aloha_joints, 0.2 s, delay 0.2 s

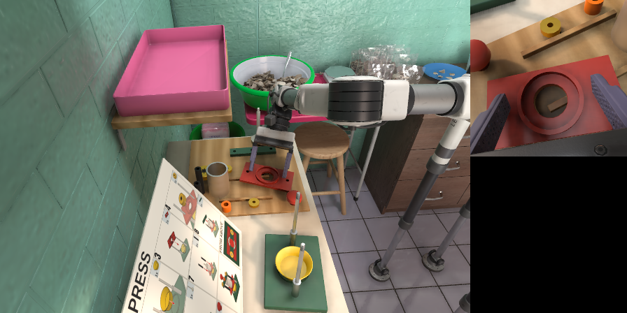R joints -4 101 117 102 105 104 -161, 700 -189 42, 40 62 -68, 88 -47 9, 87. Torso joints 608. Base. Camera 919 444 678, -15 -74 -65, -97 23 -5
[-0.069, 1.766, 2.044, 1.784, 1.840, 1.814, -2.807, 0.79, 0.608, 0.000, 0.000, 0.000]

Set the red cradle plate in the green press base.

[-0.065, 1.778, 2.060, 1.784, 1.829, 1.794, -2.809, 0.56, 0.607, 0.000, 0.000, 0.000]
